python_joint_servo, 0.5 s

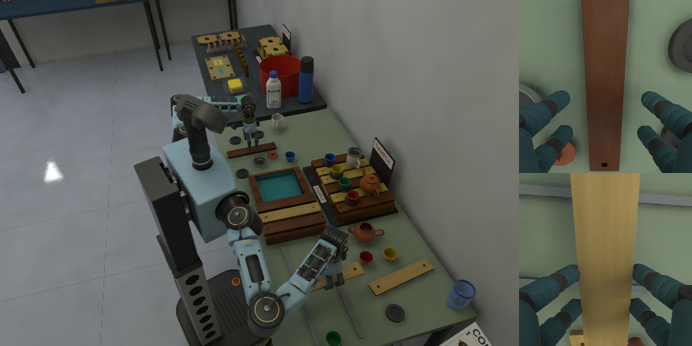R joints 111 115 -114 135 80 -93 -57, 281 -409 944, -1 -1 -100, 20 98 -1, 42, tips 19 -29 130, 19 30 131, -19 29 131, -19 -29 131. L joints 70 78 -80 99 -96 81 95, 444 417 901, 0 0 -100, 27 96 0, 63, tips 19 40 131, 19 -40 131, -19 -40 131, -19 40 131. Torso joints 711. Base. Camera -203 -870 2072, 34 63 -70, 86 -51 -4
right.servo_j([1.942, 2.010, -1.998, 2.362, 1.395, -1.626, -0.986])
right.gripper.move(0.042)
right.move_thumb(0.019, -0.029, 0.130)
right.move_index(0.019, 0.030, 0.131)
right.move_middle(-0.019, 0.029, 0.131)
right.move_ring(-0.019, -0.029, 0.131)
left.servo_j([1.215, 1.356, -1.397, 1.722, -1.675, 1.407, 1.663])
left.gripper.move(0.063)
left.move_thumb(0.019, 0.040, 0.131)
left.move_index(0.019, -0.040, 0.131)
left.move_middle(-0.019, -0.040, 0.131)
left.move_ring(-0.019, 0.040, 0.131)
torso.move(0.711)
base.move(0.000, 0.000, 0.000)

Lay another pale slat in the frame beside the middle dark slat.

right.servo_j([1.927, 1.467, -2.079, 2.425, 1.475, -1.446, -0.380])
right.gripper.move(0.028)
right.move_thumb(0.019, -0.020, 0.128)
right.move_index(0.019, 0.016, 0.128)
right.move_middle(-0.019, 0.016, 0.127)
right.move_ring(-0.019, -0.015, 0.127)
left.servo_j([1.212, 1.357, -1.399, 1.722, -1.675, 1.402, 1.662])
left.gripper.move(0.064)
left.move_ring(-0.019, 0.041, 0.131)
torso.move(0.712)
